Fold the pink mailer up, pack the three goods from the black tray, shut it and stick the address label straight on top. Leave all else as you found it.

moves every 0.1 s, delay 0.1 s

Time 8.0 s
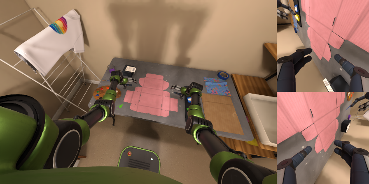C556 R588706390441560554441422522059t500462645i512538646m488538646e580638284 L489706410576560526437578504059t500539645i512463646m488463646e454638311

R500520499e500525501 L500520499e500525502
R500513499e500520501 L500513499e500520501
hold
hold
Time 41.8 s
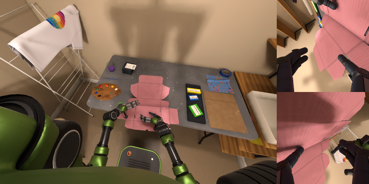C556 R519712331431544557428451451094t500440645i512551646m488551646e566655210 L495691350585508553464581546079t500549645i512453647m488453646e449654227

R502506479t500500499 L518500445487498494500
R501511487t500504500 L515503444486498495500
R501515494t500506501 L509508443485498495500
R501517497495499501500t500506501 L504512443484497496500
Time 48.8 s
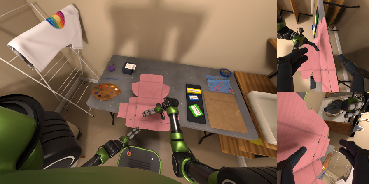C556 R520703329417553484455418464086t500448645i512551646m488551646e560657245 L500710295575526561480597483079t500549646i512453647m488453646e408636212

hold
hold
R501500500 L500500498
L500499497
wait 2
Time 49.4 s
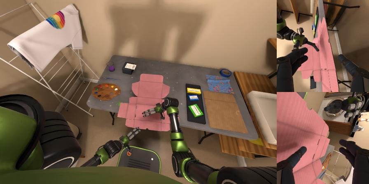C556 R521703329417553484455418464086t500448645i512551646m488551646e560657245 L500710294575526561480597484079t500549646i512453647m488453646e407636213

L500500499
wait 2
R505506502 L508509505
R509512505 L517517513
R509515506 L527520522
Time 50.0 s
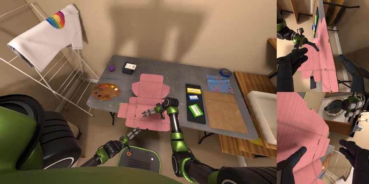C556 R521704329417553484455418464086t500448645i512551646m488551646e560657246 L500711295575526561480597483079t500549646i512453647m488453646e407636214

R506515503 L531517528
R503513501 L531509530
R501511499 L528503528
R500509499 L518500519
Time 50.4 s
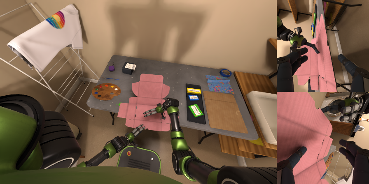C556 R523709330417553484455418464085t500448645i512551646m488551646e560656247 L510717303575526561480597484079t500549646i512453647m488453646e415644221

R499509498t500497500 L509499509
Rt500494500 L502500502
R498506497499500500500t500491500
Rt500488500
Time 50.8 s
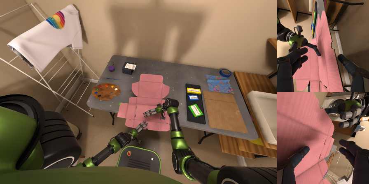C556 R523710331417554484454419464078t500456645i512551646m488551646e560656248 L514717308575526561480597484079t500549646i512453647m488453646e420647224

Rt500486499
Rt500484499
Rt500483499
Rt500481499
Rt500480498
Rt500479498
Rt500477498
Rt500476497
Rt500475497
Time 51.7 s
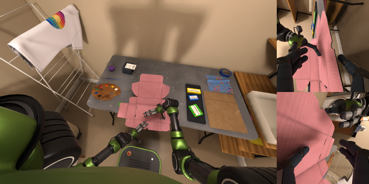C556 R524710332417554485454419463079t500455646i512551646m488551646e560657248 L514717308575526561480597484079t500549646i512453647m488453646e420647225

Rt500474496
Rt500473496
Rt500472496
Rt500471495
Rt500470495 L501499501
R499510498t500470494 L501497503
R499511498t500469494 L500491503
Rt500468493 L498483501
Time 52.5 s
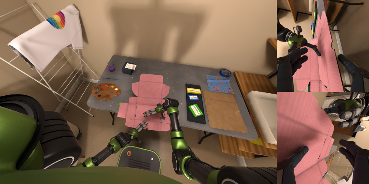C556 R523710332417554485454419463081t500453646i512551646m488551646e560657249 L515717309575526561480597484079t500549646i512453647m488453646e420647225

Rt500467493 L495474502
Rt500466492 L491465507500501500500
Rt500465492 L489460517
Rt500464492 L488460527
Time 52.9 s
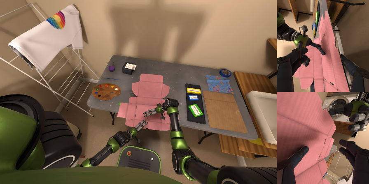C556 R524710332417554485454419463080t500454646i512551646m488551646e560657249 L513709309575526560479596484082t500551646i512453647m488453646e419646222

R499510496500495500500t500464491 L490467535t500494500
R500511493504486498500t500463491 L492477539t500492500
R501512490508478496500t500463491 L495487535t500492500
R502513489511474495500 L498493524t500492500
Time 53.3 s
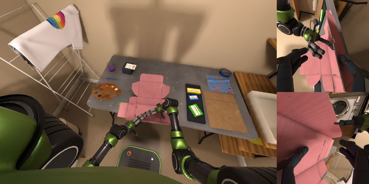C556 R523710332419555482455421459081t500452646i512551646m488551646e560656249 L509698319576526560480596483083t500553645i512453647m488453646e429647216

R503513489511473495500 Lt500492500
R504513489511472494500
R503514490510482493500t500464491 L499500503t500494501
R499514492507499492500 L495500501
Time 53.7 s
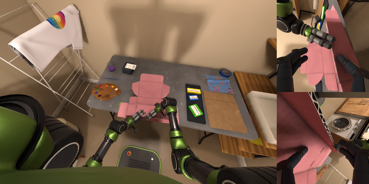C556 R524711329430564468467432435083t500451645i512551646m488551646e560656250 L509696324576526560480596483078t500548645i512453647m488453646e434648218

R494515494505515492500 L488501497
R492515496504524491500 L478503490t500498500
R493515497503522493500 L477505488t500500501
R496514498500514496500 L484504492t500501500
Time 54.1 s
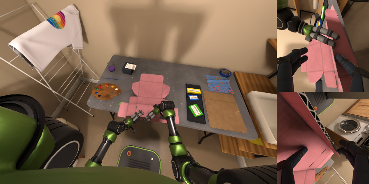C556 R523712327435573477460442429084t500450645i512551646m488551646e559658241 L506696323576526560480597483075t500544646i512453647m488453646e436647214

R500513499 Lt500504500
Rm500498500
hold
Rt500469492m500497501
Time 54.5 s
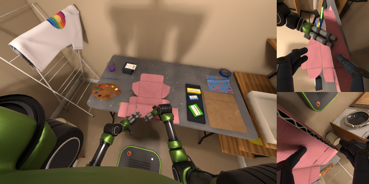C556 R521712328437577491446448434087t500448645i512551646m488553646e560658237 L501697320576526560480597484078t500547646i512453647m488453646e438645210

L501501501
Rm500496501 Lt500501500
Rt500470493 L501501502
Rm500496500 L502502504
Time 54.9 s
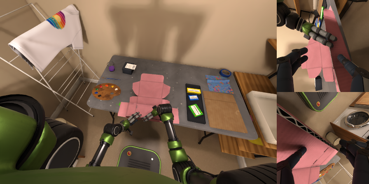C556 R521712328437577491446448434087t500448645i512551646m488552647e560658237 L501697320576526560480597484079t500548646i512453647m488453646e438645210

Rt500471493m500496500
Rm500495500
Rt500472494 L501501502
hold
hold
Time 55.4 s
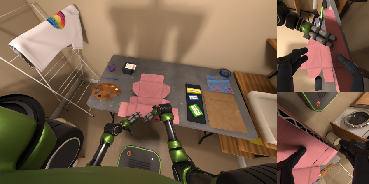C556 R521712328437577491446448434087t500448645i512551646m488552647e560658237 L501697320576526560480597484079t500549646i512453647m488453646e438645210

R501514496498502500500t500473494m500495500 L504510501496510505500
R500515494500502500500 L506519502493520510500
R500516493503502500500 L506524506491530512500
R501516494502502500500t500474495 L502522509491533511500
R501515495500502501500t500475495 L489517510491535508500
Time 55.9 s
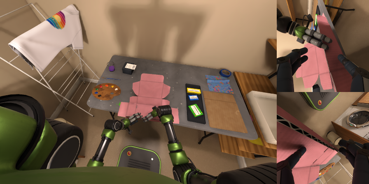C556 R521712327438578496445452432087t500446645i512551646m488551646e560658233 L503702320583535544469594483079t500549646i512453647m488453646e443649217

Rt500476495 L473512510491535505500
Rt500477495 L454504511493535500500
L444498513496533496500
Rt500478496m500497501 L455494518498524495500
